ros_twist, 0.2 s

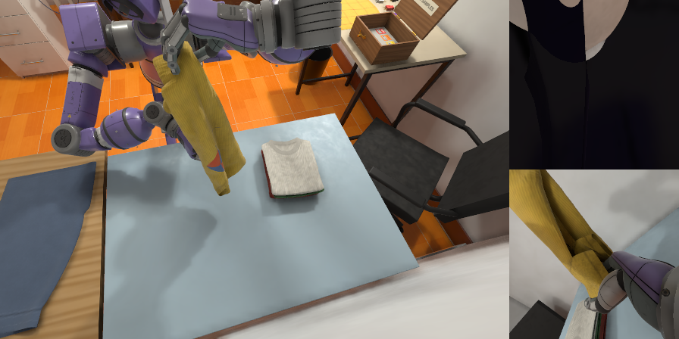R 506 138 179, 20 97 -14, 98 -20 0, 28, tips 15 25 124, 21 68 125, 4 68 126, -12 69 122. L 541 83 498, -14 -67 -73, 13 72 -68, 4, tips 16 -33 125, 21 -52 126, 3 -52 126, -12 -47 122. Base. Camera 908 109 758, -46 15 -88, 25 97 4

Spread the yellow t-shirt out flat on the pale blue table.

right_twist: {linear: {x: 0.000, y: 0.000, z: 0.000}, angular: {x: 0.00, y: 0.00, z: 0.00}}
right_gripper: {position: 0.019}
right_thumb: {thumb_x: 0.000, thumb_y: 0.000, thumb_z: 0.000}
right_index: {index_x: 0.000, index_y: -0.008, index_z: 0.000}
right_middle: {middle_x: 0.000, middle_y: -0.010, middle_z: 0.000}
right_ring: {ring_x: 0.000, ring_y: -0.005, ring_z: 0.000}
left_twist: {linear: {x: 0.000, y: 0.000, z: 0.000}, angular: {x: 0.00, y: 0.00, z: 0.00}}
left_gripper: {position: 0.000}
left_thumb: {thumb_x: 0.000, thumb_y: 0.000, thumb_z: 0.000}
left_index: {index_x: 0.000, index_y: 0.000, index_z: 0.000}
left_middle: {middle_x: 0.000, middle_y: 0.000, middle_z: 0.000}
left_ring: {ring_x: 0.000, ring_y: 0.000, ring_z: 0.000}
cmd_vel: {linear: {x: 0.000, y: 0.000}, angular: {z: 0.00}}
